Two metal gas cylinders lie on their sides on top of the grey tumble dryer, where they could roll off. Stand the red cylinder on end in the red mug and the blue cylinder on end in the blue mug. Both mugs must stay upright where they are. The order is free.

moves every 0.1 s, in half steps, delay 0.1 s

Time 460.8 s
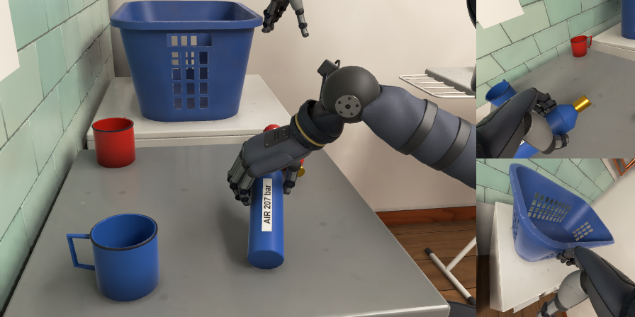C524 R531543557500600500421500561096t515488623i521606624m504606625r487607622l472604602e618493588 L510583417502593536600500493045t516485625i520425625m503425625r487425621l472427609e607568384

L489470467534486501500
L491472465534486501500
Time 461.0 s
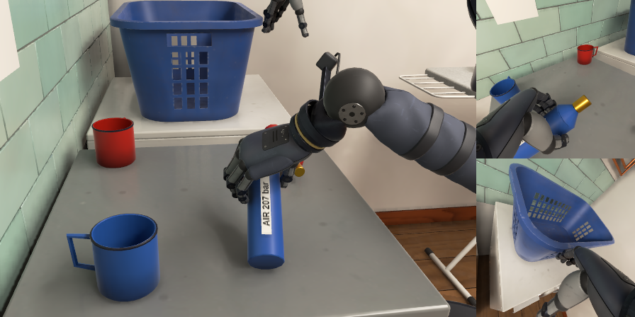C524 R531543557500600500421500561096t515488623i521606624m504606625r487607622l472604602e618493588 L509579414501587549600500498045t516485625i520425625m503425625r487425621l472427609e606570385

L493474463534486501500
L495476461534486503500t500466491i500519496m501510497l500502500
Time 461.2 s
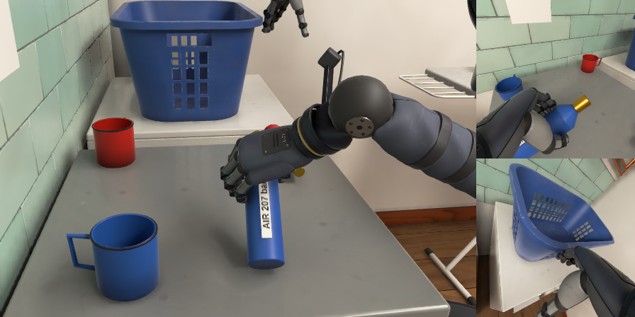C524 R531543557500600500421500561096t515488623i521606624m504606625r487607622l472604602e618493588 L508576411498580560600500503045t516485625i520425625m503425625r487425621l472427609e606571387

L498480460534486503500
L500484458534486503500
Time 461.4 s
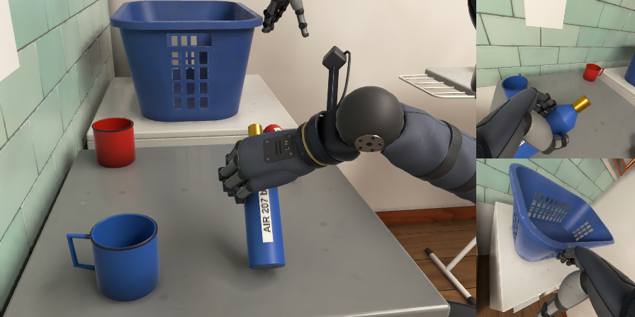C524 R531543557500600500421500561096t515488623i521606624m504606625r487607622l472604602e618493588 L507573407493571570600500509045t516485625i520425625m503425625r487425621l472427609e606573388

L502486458534486505500
L504490458534486507500
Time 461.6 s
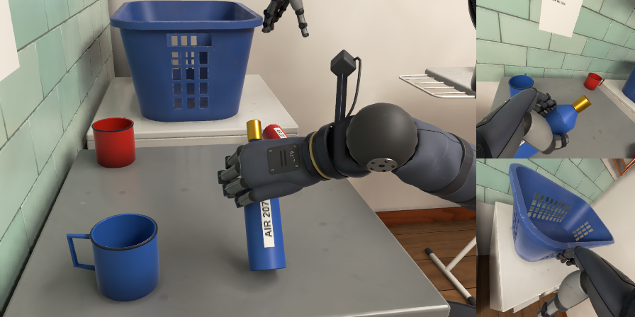C524 R531543557500600500421500561096t515488623i521606624m504606625r487607622l472604602e618493588 L506571402489561578599500514045t516486625i521426625m504425625r487425621l472427609e605575390

L508492459534486507500
L510494457532486507500
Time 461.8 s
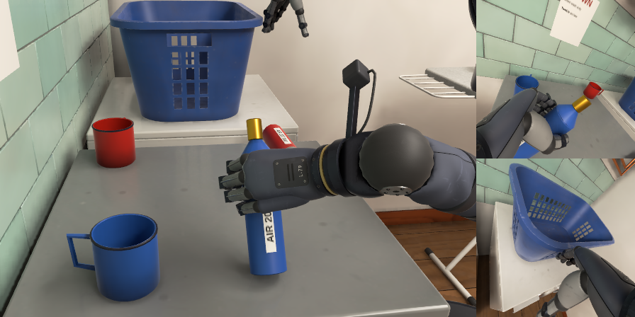C524 R531543557500600500421500561096t515488623i521606624m504606625r487607622l472604602e618493588 L506569398483550585598500519045t516486625i521426625m504425625r487425621l472427609e606577392

L510492457531486509500
L510478461531486511500t499466491
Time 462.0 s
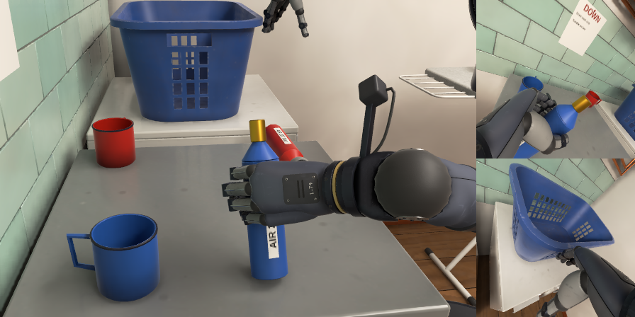C524 R531543557500600500421500561096t515488623i521606624m504606625r487607622l472604602e618493588 L507568393477538589597500525045t516486625i521426625m504425625r487425621l472427609e606579394

L503458462531484511500
L485434467527482510500
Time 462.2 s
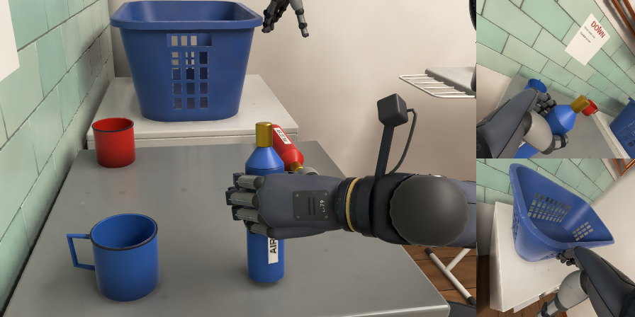C524 R530543557500600500421500561096t515488623i521606624m504606625r487607622l472604602e618493588 L508566389471526592595500530044t514485624i521427625m504425625r487424622l472428609e606581396

L460418472521482508500t503466491i500516496m501511497l500502500e471488487
L438422480514484505500e458478480
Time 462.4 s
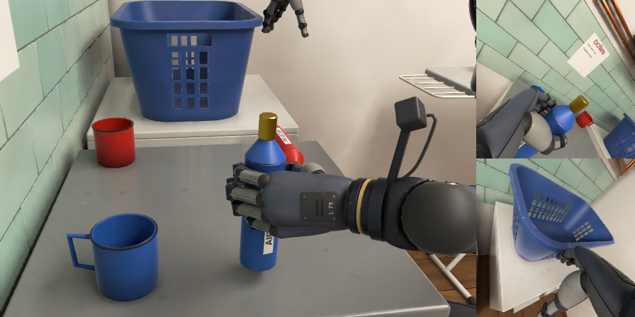C524 R530543557500600500421500561096t515488623i521606624m504606625r487607622l472604602e618493588 L506559384464515592593500537044t513485624i521427625m504425625r487424622l472428609e604581397

L421436485510486505500e445474483
L409450490506486505500
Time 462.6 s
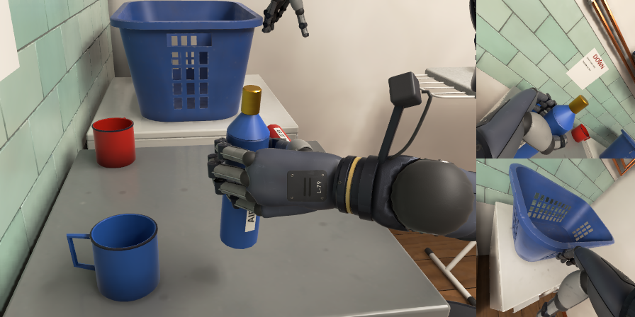C524 R531543557500600500421500561096t515488623i521606624m504606625r487607622l472604602e618493588 L499550382458509590591500542044t513485624i521427625m504425625r487424622l472428609e599579395

L404458491504486502500
L402466493502486502500
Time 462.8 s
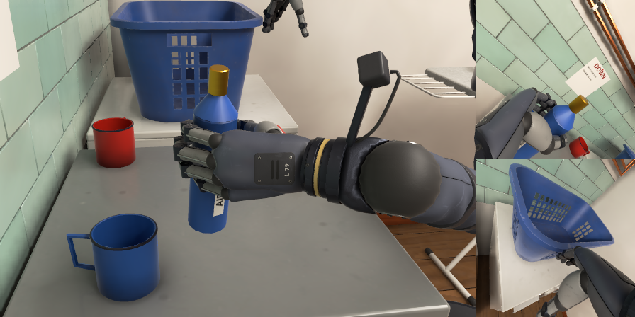C524 R530543557500600500421500561096t515488623i521606624m504606625r487607622l472604602e618492588 L489545381453505588588500547044t513485624i521427625m504425625r487424622l472428609e592575393

L402476495502484502500t504466491
L414488498502484500500
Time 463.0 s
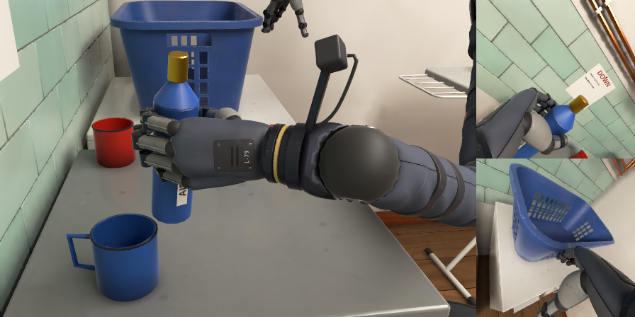C524 R530543557500600500421500561096t515488623i521606624m504606625r487607622l472604602e618492588 L478541380449504586586500551044t513485624i521427625m504425625r487424622l472428609e584572392

L434498500500484500500
L464500501498488500500
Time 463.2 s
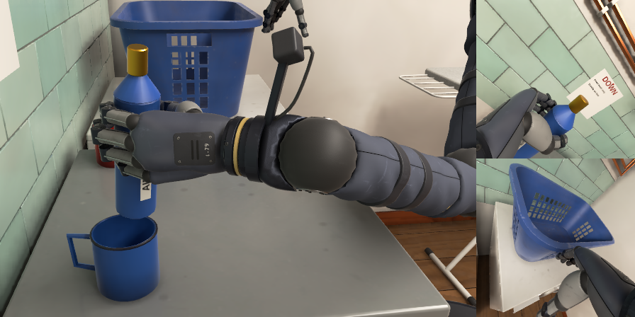C524 R530543557500600500421500561096t515488623i521606624m504606625r487607622l472604602e618492588 L467540379445503583583500556044t514485624i521427625m504425625r487424622l472429609e578569393

hold
hold
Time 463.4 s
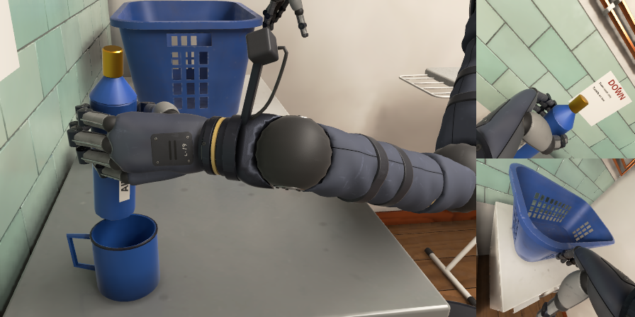C524 R530543557500600500421500561096t515488623i521606624m504606625r487607622l472604602e618492588 L462541379441503580581500559044t514485624i521427625m504425625r487424621l472429609e575568394

L504496500
Lt505466491l499502500
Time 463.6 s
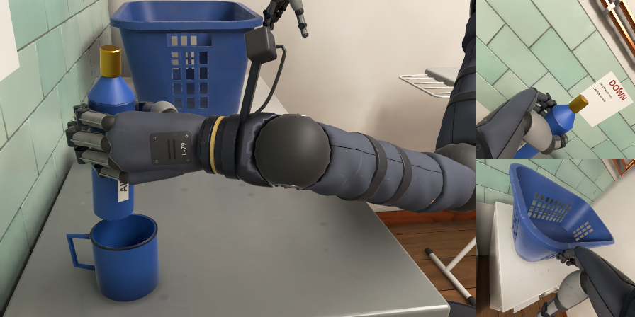C524 R530543557500600500421500561096t515488623i521606624m504606625r487607622l472604602e618492588 L462541379440503580580500560044t514485624i521427625m504425625r487424621l472429609e576568393

L500494504495500493500
L499494508487500489500
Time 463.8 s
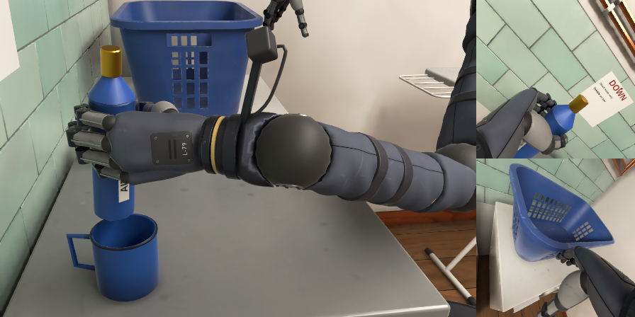C524 R530543557500600500421500561096t515488623i521606624m504606625r487607622l472604602e618492588 L462541379440504580580500560044t514485624i521427625m504425625r487424621l472429609e576568393

L501510508483500486500
L503536508483500486500t503466491m500511497l500499500
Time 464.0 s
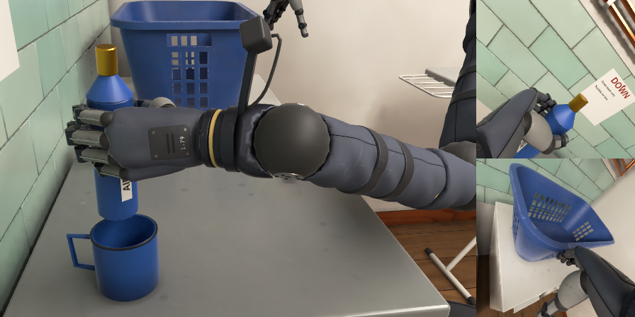C524 R530543557500600500421500561096t515488623i521606624m504606625r487607622l472604602e618492588 L462541379441510580580500560044t515485624i521427625m504425625r487425621l471430609e576566391

L501562506491500491500
L502580502
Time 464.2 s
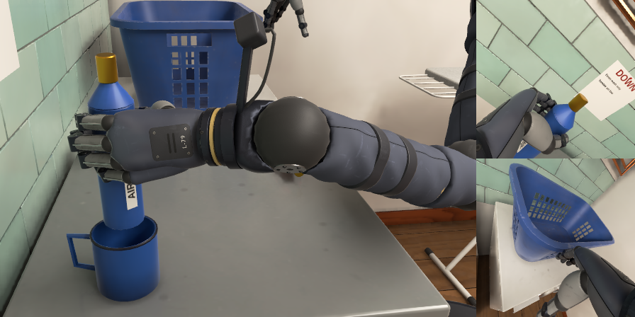C524 R531543557500600500421500561096t515488623i521606624m504606625r487607622l472604602e618492588 L462545380441518579580499560044t516485624i521427625m504425625r487425621l471430609e577566390

L502576500500500500500l501501500e507524517
L502558502
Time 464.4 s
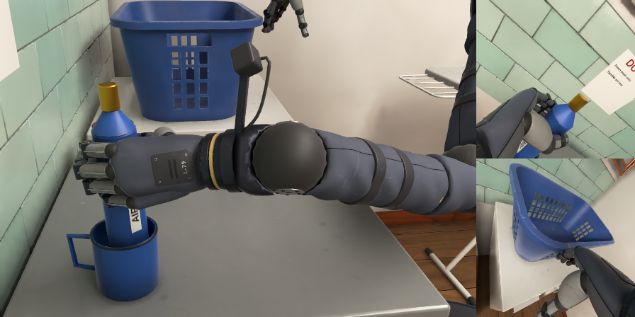C524 R530543557500600500421500561096t515488623i521606624m504606625r487607622l472604602e618492588 L462554380442520579580499560044t515485624i521427625m504425625r487425621l471429609e578569393

L504538502
L504526500
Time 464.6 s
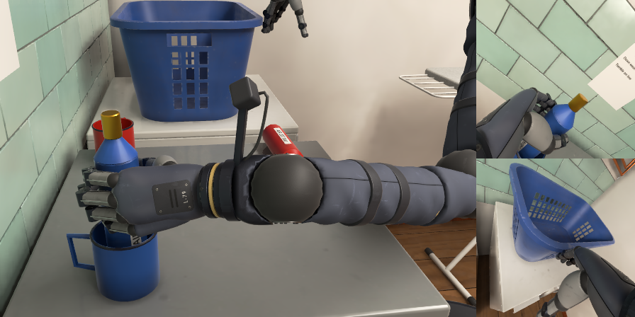C524 R530543557500600500421500561096t515488623i521606624m504606625r487607622l472604602e618493588 L462562380442520579580499560044t515485624i521427625m504425625r487425621l472429609e579571394

L502518500
L502514500
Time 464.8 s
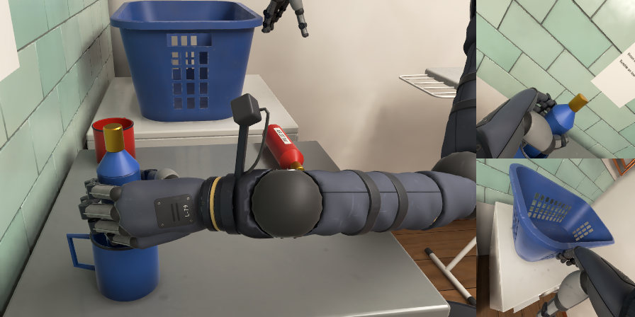C524 R530543557500600500421500561096t515488623i521606624m504606625r487607622l472604602e618493588 L462565380441520579580499560044t515485624i521427625m504425625r487425621l472429610e579572395

L502506502
hold
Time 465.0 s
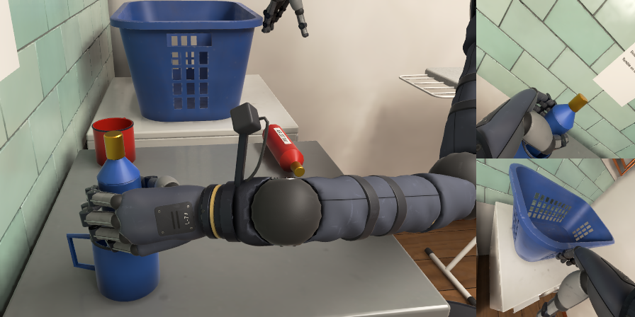C524 R530543557500600500421500561096t515488623i521606624m504606625r487607622l472604602e618493588 L462567380441520579580499560044t516485624i521427625m504425625r487425621l472429610e579572396

hold
hold
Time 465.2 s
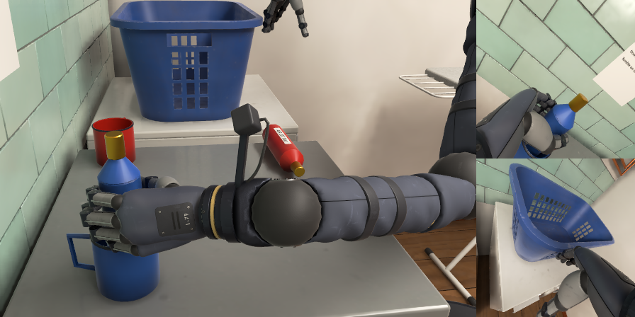C524 R531543557500600500421500561096t515488623i521606624m504606625r487607622l472604602e618493588 L462567381441520579580499560044t516485624i521427625m504425625r487425621l472429609e579573396

L500502500t501474495i499513498m501509498l500501500
Lt500491499i500504499m500503499r500501500
Lt500501500i500499500m500499500r500499500l500499500
Lt500502500i500498500m500498500r500497500l500497500
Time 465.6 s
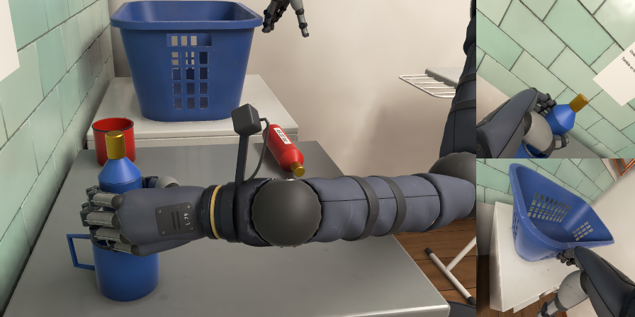C524 R531543557500600500421500561096t515488623i521606624m504606625r487607622l472604602e618493588 L462567381441520579580499560046t516486625i521426625m504425625r487425621l472430610e578573396

Lt500502500i500496500m500496500r500496500l500496500
Lt500503500i500496500m500495500r500495500l500495500
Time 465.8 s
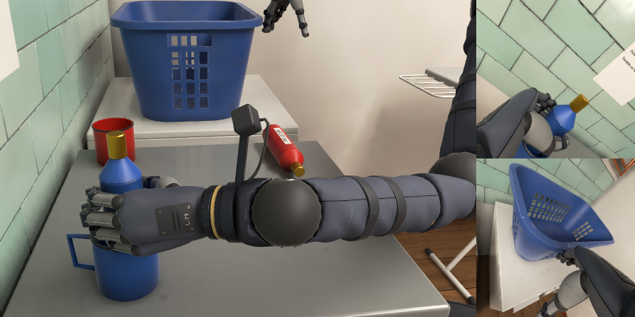C524 R531543557500600500421500561096t515488623i521606624m504606625r487607622l472604602e618493588 L462567381441520579580499560049t516489625i521425625m504423625r487423621l472428610e578573396

Lt500509499i500488500m500489500r500489500l500483499
Lt499508499l501486500
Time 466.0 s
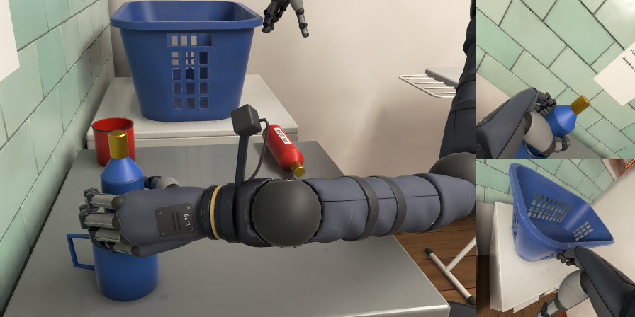C524 R531543557500600500421500561096t515488623i521606624m504606625r487607622l472604602e618493588 L462567381441520579580499560055t516491625i521422625m504420625r487420621l472424610e579573396

Lt499504500m500494500
Lt499499500
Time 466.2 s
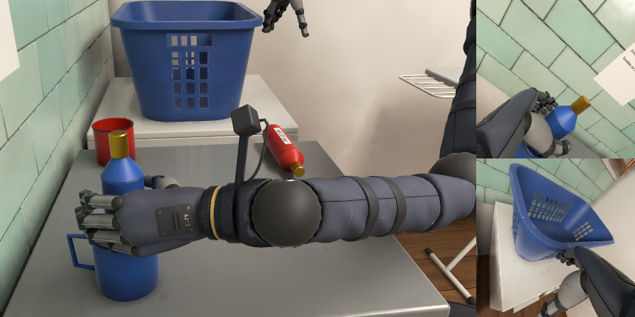C524 R531543557500600500421500561096t515488623i521606624m504606625r487607622l472604602e618493588 L462567381441520579580499560068t515497624i521414626m504413625r487412621l473411609e579573396

R502500500 L502498498t500502500i500495500m500496500r500495500l499495498
R510500503 L507496493t500503500i500494500m500494500r500494500l499494498
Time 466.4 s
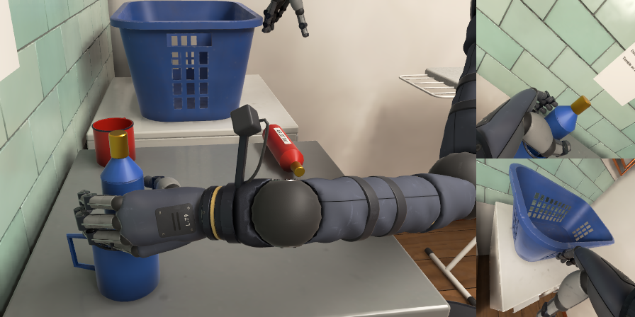C524 R531543557500600500421500561096t515488623i521606624m504606625r487607622l472604602e618493588 L462567381441520579580499560069t515496624i521413625m504412625r487412621l473411609e579573396

R518498504 L511492485m500495500
R526498504 L518484478r500498500
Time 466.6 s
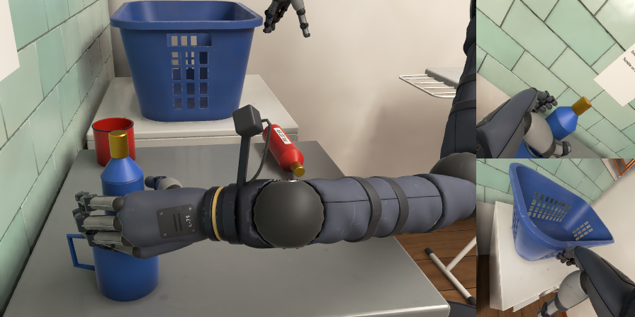C524 R532543557500600500421500561096t515488623i521606624m504606625r487607622l472604602e618492589 L463567379441520579580499560076t515499624i521408626m504408625r487407622l473408608e579572396

R530498503 L525480470
R532500505 L532474459
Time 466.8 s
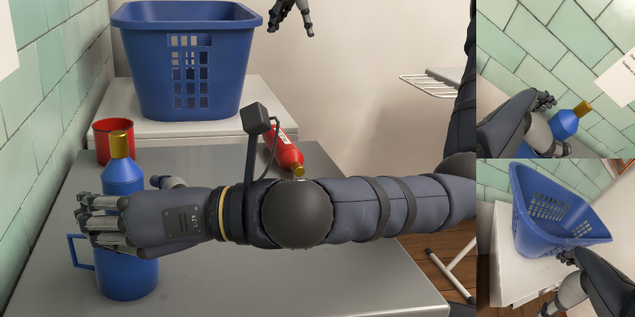C524 R535543558500600500421500561096t515488623i521606624m504606625r487607622l472604602e620492591 L465565376441520579580499560078t515500624i521407625m504407625r487406621l472406607e580572395

R530500505 L537470451
R526500504 L536472453
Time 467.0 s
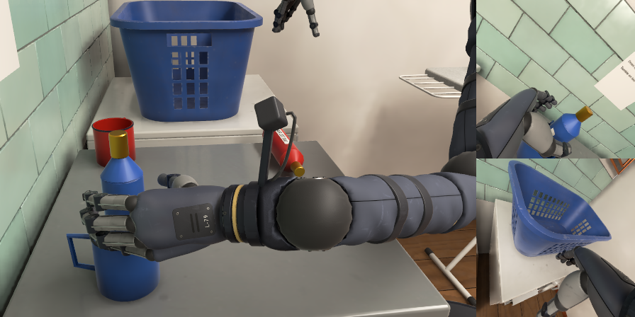C524 R538543558500600500421500561096t515488623i521606624m504606625r487607622l472604602e622491593 L469562371441520579580499560078t515500624i521407625m504407625r487406622l472405607e581571393

R520500502 L529478462
R512500503 L516486479
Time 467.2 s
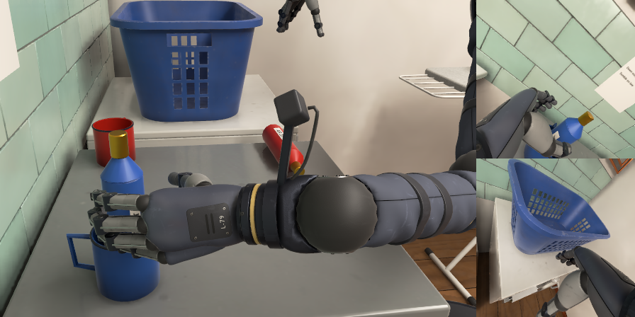C524 R541543558500600500421500561096t515488623i521606624m504606625r487607622l472604602e624491594 L473559366441520579580499560078t515500624i521407625m504407625r487406622l472405607e583569390

hold
hold
